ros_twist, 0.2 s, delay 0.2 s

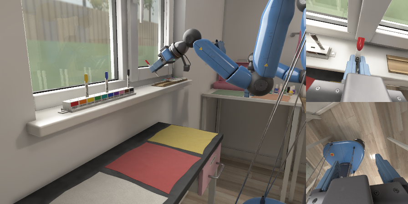R 332 -248 906, 1 5 -100, 6 -100 -5, 87. L 513 408 1088, 77 23 -59, 29 -96 0, 11. Base. Camera -218 1093 1163, 71 -66 -23, -68 -73 0

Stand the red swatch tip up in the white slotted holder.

right_twist: {linear: {x: 0.000, y: 0.000, z: 0.000}, angular: {x: 0.00, y: 0.00, z: 0.00}}
right_gripper: {position: 0.087}
left_twist: {linear: {x: -0.070, y: 0.216, z: 0.028}, angular: {x: 0.15, y: -0.47, z: -0.03}}
left_gripper: {position: 0.009}
cmd_vel: {linear: {x: 0.000, y: 0.000}, angular: {z: 0.00}}
